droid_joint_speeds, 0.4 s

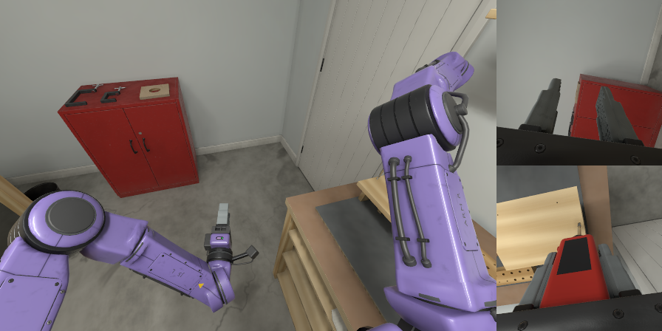R joints 125 9 -68 62 79 -102 59, 481 -608 286, 0 -1 -100, 100 0 0, 46. L joints 101 -3 41 113 -142 -122 -88, 489 -45 127, 96 -26 2, 2 0 -100, 44. Torso joints 784. Base. Head -15 43. Camera 130 -22 656, 71 -20 -68, -27 -96 0

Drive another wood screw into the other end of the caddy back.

[-0.02, 0.00, 0.01, 0.01, 0.00, 0.03, -0.02, 0.61, 0.00, 0.00, 0.00, 0.00, 0.00, 0.00, 0.00, 0.53, 0.000, 0.000, 0.000, 0.000, 0.00, 0.00]
